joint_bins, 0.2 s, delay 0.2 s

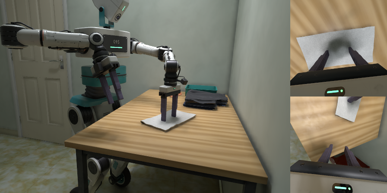R joints 94 76 -95 133 -111 75 -30, 434 -300 931, 42 0 -91, 91 0 42, 51. L joints 81 0 -97 56 86 -79 53, 533 -13 800, 0 0 -100, -7 -100 0, 85. Torso joints 344. Base. Camera 997 -857 1120, -58 79 -22, 80 59 2

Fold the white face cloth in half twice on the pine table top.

128 128 128 128 128 128 128 102 128 128 128 128 128 128 128 155 128 128 128 128
